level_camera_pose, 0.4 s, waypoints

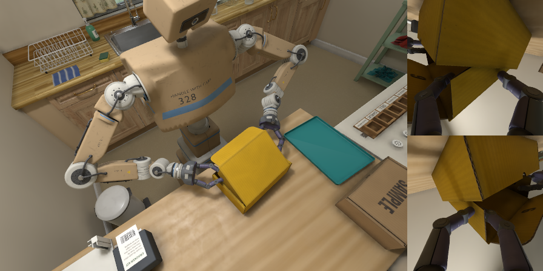R -13 652 285, 98 12 -16, 19 -34 92, 1, tips 0 -9 146, 0 9 148. L 192 651 410, -24 13 -96, 93 31 -19, 75, tips 0 48 145, 0 -44 147. Base. Camera 1609, -9 80 60, 99 12 0
R497663321598512484519466592001t500500500i500500500 L548663352476513404593531481075t500500500i500500500 B500500500

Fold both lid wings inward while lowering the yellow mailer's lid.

R497663321598512485518465592000t500510496i500474485 L548663353476514404593531481070t500496501
